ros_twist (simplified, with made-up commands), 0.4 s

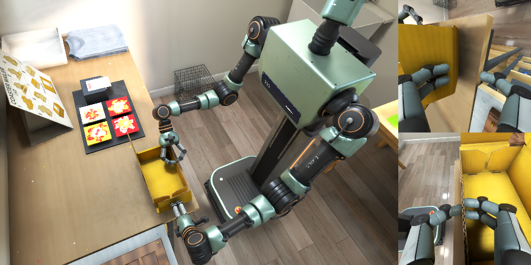R 507 -61 45, 4 79 -61, 100 -5 1, 0, tips 0 -9 128, 12 6 129, -12 6 129. L 583 147 53, -1 -71 -70, 1 70 -71, 51, tips 0 35 131, 12 -33 132, -12 -33 132. Base. Camera 700 420 1028, -30 -49 -82, -90 43 7

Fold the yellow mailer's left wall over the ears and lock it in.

right_twist: {linear: {x: 0.001, y: 0.000, z: 0.000}, angular: {x: 0.00, y: 0.00, z: 0.00}}
right_gripper: {position: 0.000}
right_thumb: {thumb_x: 0.000, thumb_y: 0.000, thumb_z: 0.000}
right_index: {index_x: 0.000, index_y: 0.000, index_z: 0.000}
right_middle: {middle_x: 0.000, middle_y: 0.000, middle_z: 0.000}
left_twist: {linear: {x: -0.002, y: -0.093, z: 0.004}, angular: {x: -0.19, y: 0.01, z: 0.01}}
left_gripper: {position: 0.049}
left_thumb: {thumb_x: 0.000, thumb_y: -0.006, thumb_z: -0.008}
left_index: {index_x: 0.000, index_y: 0.007, index_z: -0.009}
left_middle: {middle_x: 0.000, middle_y: 0.006, middle_z: -0.009}
cmd_vel: {linear: {x: 0.000, y: 0.000}, angular: {z: 0.000}}
